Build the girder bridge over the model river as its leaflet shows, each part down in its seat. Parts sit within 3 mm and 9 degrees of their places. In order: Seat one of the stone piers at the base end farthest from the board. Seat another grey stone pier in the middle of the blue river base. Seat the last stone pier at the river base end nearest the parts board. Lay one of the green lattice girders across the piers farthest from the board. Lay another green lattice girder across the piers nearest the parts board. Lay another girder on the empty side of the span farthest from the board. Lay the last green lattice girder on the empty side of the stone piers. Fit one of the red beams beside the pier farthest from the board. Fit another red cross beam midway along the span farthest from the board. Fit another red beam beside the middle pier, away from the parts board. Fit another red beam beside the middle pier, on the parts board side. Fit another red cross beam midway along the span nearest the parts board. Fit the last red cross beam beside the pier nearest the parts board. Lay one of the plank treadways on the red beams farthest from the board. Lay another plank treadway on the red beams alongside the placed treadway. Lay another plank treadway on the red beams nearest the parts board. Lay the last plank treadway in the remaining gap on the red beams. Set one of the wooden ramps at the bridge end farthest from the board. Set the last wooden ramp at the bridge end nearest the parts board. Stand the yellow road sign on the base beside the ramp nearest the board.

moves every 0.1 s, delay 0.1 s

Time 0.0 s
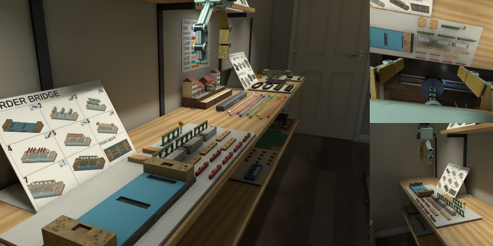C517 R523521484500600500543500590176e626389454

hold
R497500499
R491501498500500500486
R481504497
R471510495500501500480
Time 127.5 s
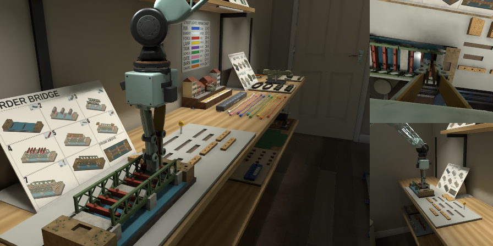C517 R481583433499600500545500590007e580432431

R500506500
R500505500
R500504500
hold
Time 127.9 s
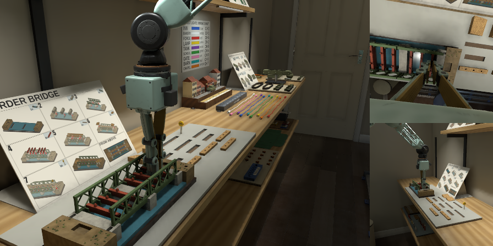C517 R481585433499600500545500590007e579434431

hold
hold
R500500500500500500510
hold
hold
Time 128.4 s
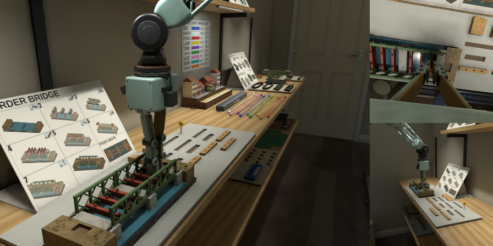C517 R481585433499600500545500590008e579434431

hold
R500500500
R500495500
R501488501
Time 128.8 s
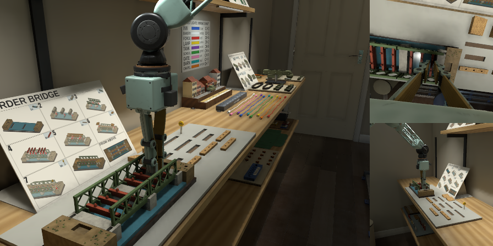C517 R481585433499600500545500589017e579434431

R503480505
R506478511500500500519
R514481524
R522488538500500499539
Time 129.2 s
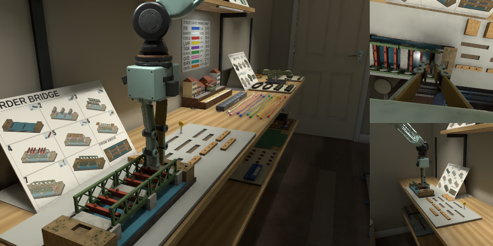C517 R483577436499600500544500590017e584427434

R529494549
R532499553500500499540
R533506554500500499533
R531514551501500499538
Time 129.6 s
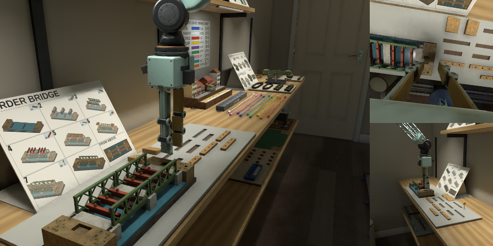C517 R496575457499600500544501590064e591419447

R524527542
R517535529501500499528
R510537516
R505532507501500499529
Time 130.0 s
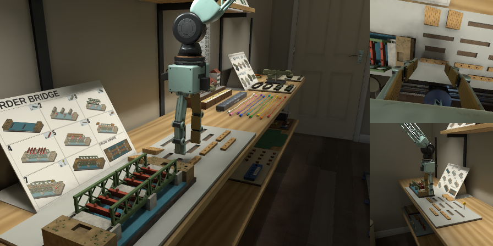C517 R504585473499600499544501590104e591421455

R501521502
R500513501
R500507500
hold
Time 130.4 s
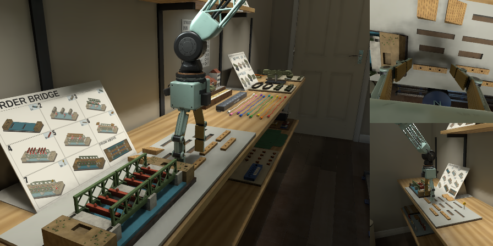C517 R506595475500600500544500590133e587427457

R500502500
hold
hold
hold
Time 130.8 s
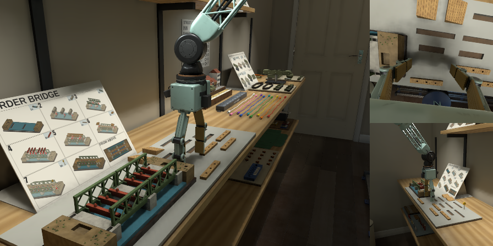C517 R506596475500600500544500590133e587427457

R500494499
R501489499
R506481496
R512478492500500500503
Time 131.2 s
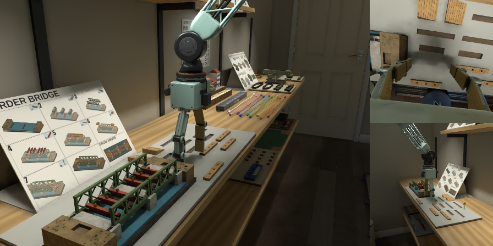C517 R506593474500600500544500590133e589424456

R523479484
R532485479500499499505
R531493479
R526500483500499499503
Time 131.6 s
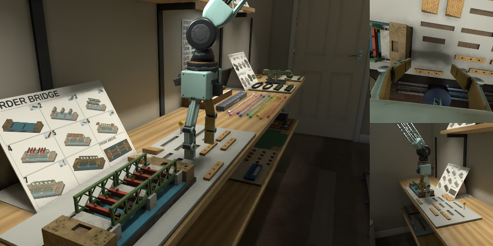C517 R517585467499600500544500590138e597413451

R517511489
R510519493
R504523497499500498500
R502521498
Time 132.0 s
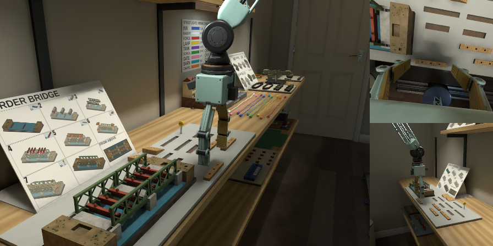C517 R523589463499600501543500590141e597413450

R501515500
R500509500500500500503
R500504500
R500503500
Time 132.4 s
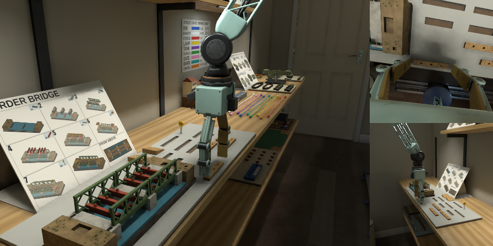C517 R524596463500600500543500590141e593417450

hold
R500500500
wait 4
R500503500
R500506500
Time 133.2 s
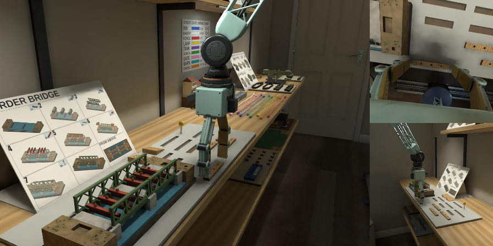C517 R523596463500600500543500590144e593418450

R500507500
R500505500
R500503500
R500503500500500500482
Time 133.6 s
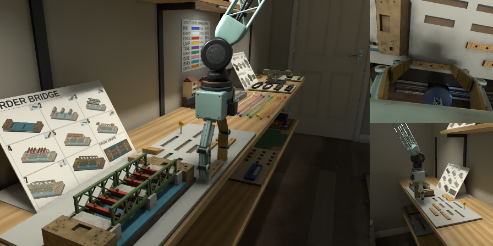C517 R523599463500600500543500590144e592419451

hold
hold
hold
hold
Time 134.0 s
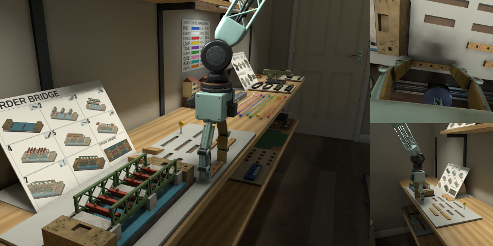C517 R523600463500600500543500590129e592419451

hold
R500499500500500500497
R500494500
R500486499
R497473497
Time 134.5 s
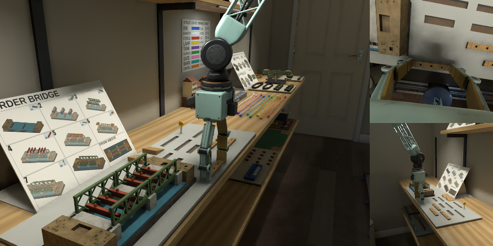C517 R524598463500600500543500590128e592419451

R492464493
R484458484
R474458474
R465466465
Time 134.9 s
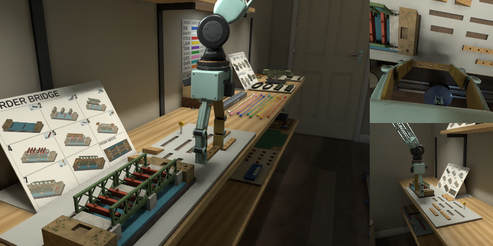C517 R519582458500600500543500590128e598412447

R458474459
R454483456
R454489455
R453494454499501501500
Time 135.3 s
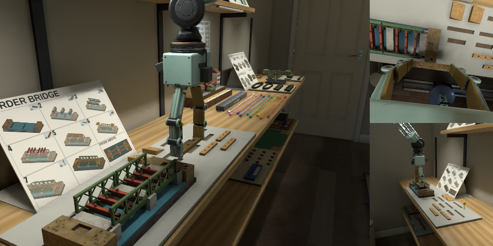C517 R499571438501600501544499590128e593416434

R452498454
R452501454
R452503454
R452505453
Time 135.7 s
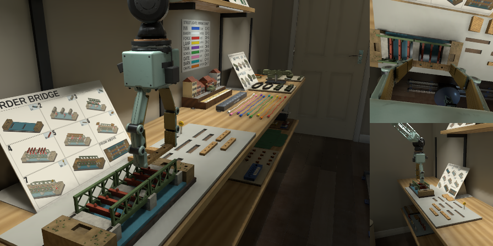C517 R481570421502600501544498590128e585426425

R453506455
R458509459
R465512466
R476516478
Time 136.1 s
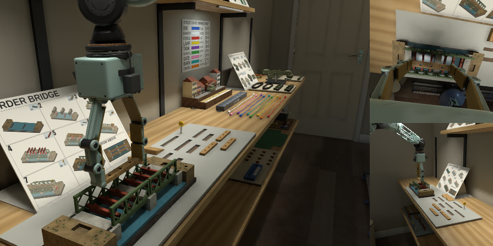C517 R462572401502600501544498590128e571450412

R486519488
R495517495
R498513499
R500508501
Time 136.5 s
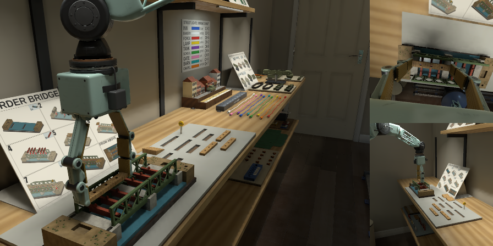C517 R458579397501600500544499590128e568456411

R500504500
R500502500
hold
hold
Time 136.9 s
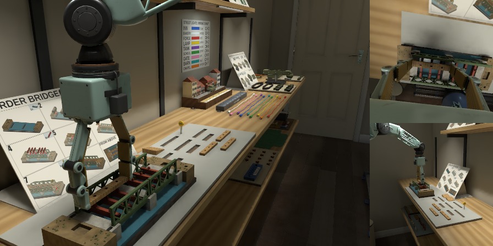C517 R458580398500600500544500590128e568456411

hold
R500501499
R499504500
R499505500
R500506500
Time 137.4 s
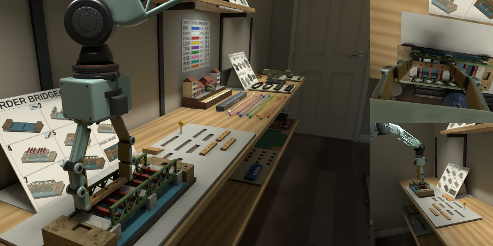C517 R458581398500600500544500590128e568457411

R501505500
R500505500
R500504500
R500503500
